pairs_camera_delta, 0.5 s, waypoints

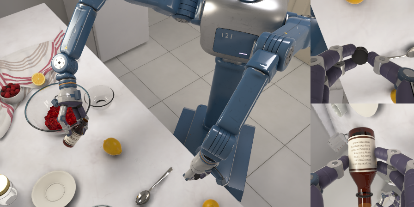R -273 94 999, 18 97 -15, 46 5 89, 33, tips 0 -25 145, 12 24 146, -12 26 146. L 131 230 957, -14 55 82, -86 34 -38, 13, tips 0 14 145, 12 -17 146, -12 -15 146. Camera 1887, 0 -65 -76

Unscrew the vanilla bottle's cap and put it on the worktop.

R: position x=-98 y=-57 z=+41 rotation rx=-6.9 ry=-9.3 rz=+2.7 grip=-14 thumb thumb_x=+0 thumb_y=+25 thumb_z=-10 index index_x=+0 index_y=-20 index_z=-7 middle middle_x=+0 middle_y=-22 middle_z=-8 | L: position x=+10 y=+41 z=+46 rotation rx=-3.7 ry=+10.0 rz=+2.7 grip=-13 thumb thumb_x=+0 thumb_y=-23 thumb_z=-11 index index_x=+0 index_y=+22 index_z=-10 middle middle_x=+0 middle_y=+17 middle_z=-7
